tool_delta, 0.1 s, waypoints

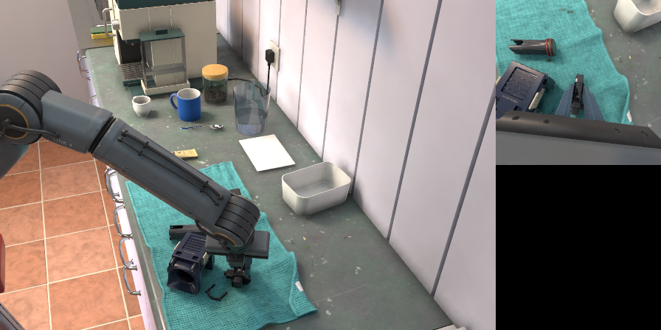R -4 910 900, 4 88 48, 100 1 -9, 23. Camera 943, 1 58 82, 100 -1 0

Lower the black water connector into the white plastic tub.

R530506462500500500491
